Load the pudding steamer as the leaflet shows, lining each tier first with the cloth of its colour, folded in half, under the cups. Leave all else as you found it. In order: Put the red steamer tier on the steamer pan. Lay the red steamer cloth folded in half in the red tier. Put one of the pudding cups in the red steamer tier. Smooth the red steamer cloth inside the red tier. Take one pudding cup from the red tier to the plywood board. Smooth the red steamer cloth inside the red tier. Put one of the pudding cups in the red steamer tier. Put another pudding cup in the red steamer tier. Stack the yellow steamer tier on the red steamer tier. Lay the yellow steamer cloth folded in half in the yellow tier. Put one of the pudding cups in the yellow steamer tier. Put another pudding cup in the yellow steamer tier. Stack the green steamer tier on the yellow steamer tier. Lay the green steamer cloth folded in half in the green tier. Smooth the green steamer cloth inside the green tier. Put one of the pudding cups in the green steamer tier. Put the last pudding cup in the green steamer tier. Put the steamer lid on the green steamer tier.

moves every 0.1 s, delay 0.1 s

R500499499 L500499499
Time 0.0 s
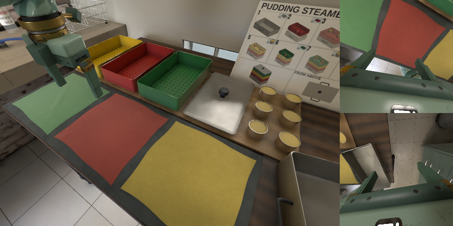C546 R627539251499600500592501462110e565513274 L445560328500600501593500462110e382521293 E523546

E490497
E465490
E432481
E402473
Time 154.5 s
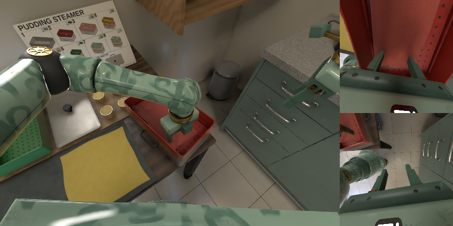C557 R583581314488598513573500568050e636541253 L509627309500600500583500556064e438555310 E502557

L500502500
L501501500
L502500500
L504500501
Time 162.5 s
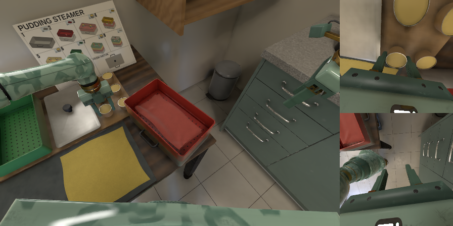C557 R583581314488598513573500568050e636541253 L434637341509599486585500553049e392560290 E502557

L500458499
L500458500
L502459499
L505462498
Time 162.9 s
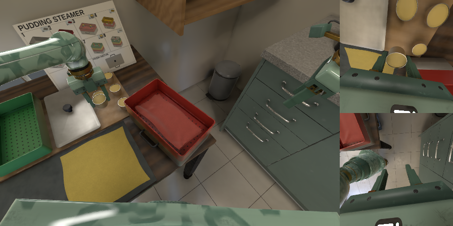C557 R583581314488598513573500568050e636541253 L434619341509599486585500553049e388552290 E502557

L512470495499501500500
L521479492
L530487490500502500500
L536493488500503500500
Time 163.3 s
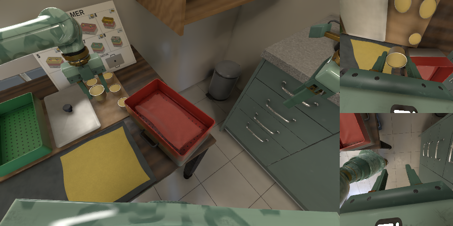C557 R583581314488598513573500568050e636541253 L439606339509598485585500552049e388545291 E502557

L539497486500503500500
L539498486500502500500
L539498486500502500500
L539498486500503499500
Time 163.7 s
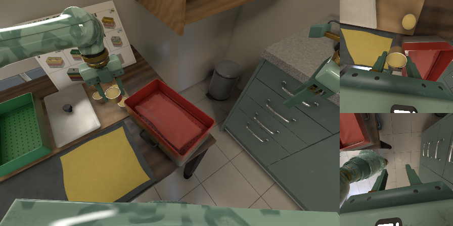C557 R583581314488598513573500568050e636541253 L456604334508599485587500549049e395544296 E502557

L539499486500503499500
L539498486500502500500
L540498486500502500500
L540498486500503500500
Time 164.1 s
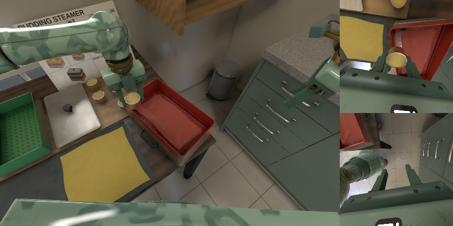C557 R583581314488598513573500568050e636541253 L474603328508599485589500546049e405544303 E502557

L539498486500503499500
L539498486500502499500
L539498486500502500500e532502509
L538498487500503500500
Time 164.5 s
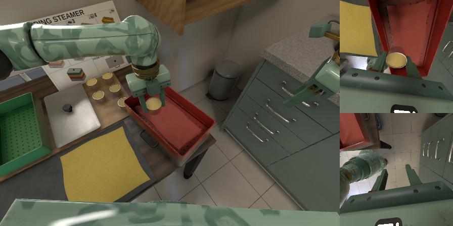C557 R583581314488598513573500568050e636541253 L492603321507598484591500542049e418543308 E502557

L535503488500503499500
L530509489500502499500
L522517492
L513525495
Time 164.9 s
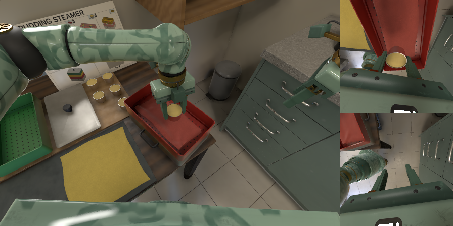C557 R583581314488598513573500568050e636541253 L507605316506598483592501538049e432545311 E502557

L506531497
L501531499
L499524500
L499517500501501500500
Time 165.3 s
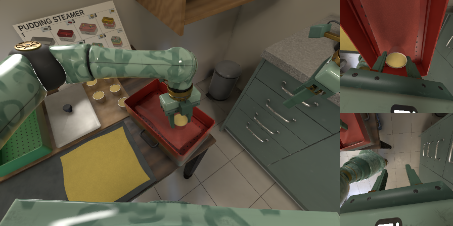C557 R583581314488598513573500568050e636541253 L511617315507598483592500538049e436553310 E502557

L499509500
L500502499
hold
hold
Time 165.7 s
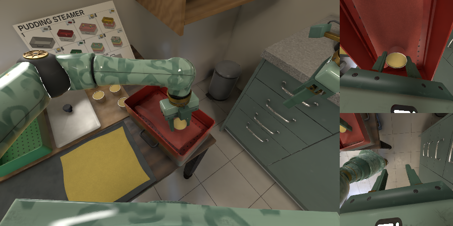C557 R583581314488598513573500568050e636541253 L511622315506599484593500538049e437556309 E502557

L500501500
L500502500
L500503500
L499504500
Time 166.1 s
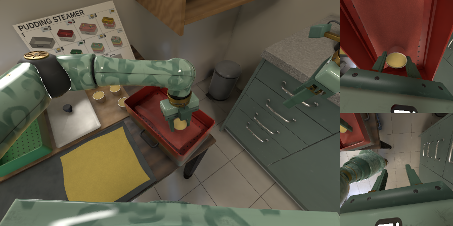C557 R583581314488598513573500568050e636541253 L511623315506599484593500538049e437557309 E502557

L499504499
L500504499
L500503500
hold
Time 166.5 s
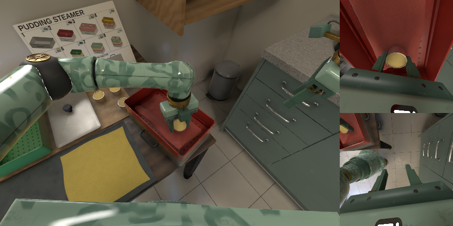C557 R583581314488598513573500568050e636541253 L511625315506599484593500537049e437558309 E502557

L500501500
L500501500500500500510
L500501499500500500504
hold
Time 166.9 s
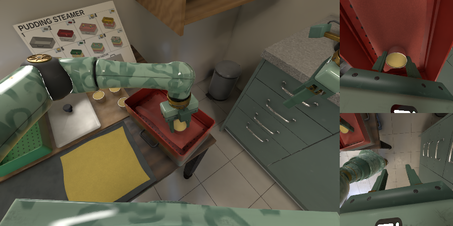C557 R583581314488598513573500568050e636541253 L511625315506599484593500537049e437558309 E502557

hold
L500499500500500500513
hold
hold
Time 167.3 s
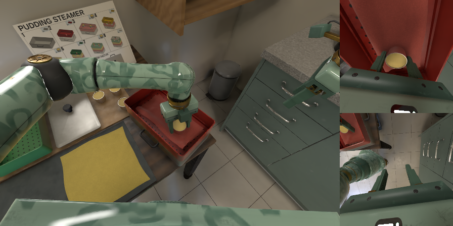C557 R583581314488598513573500568050e636541253 L511625315506599484593500537066e437558309 E502557

hold
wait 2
L499489499
L499477500e496489503
L499465501
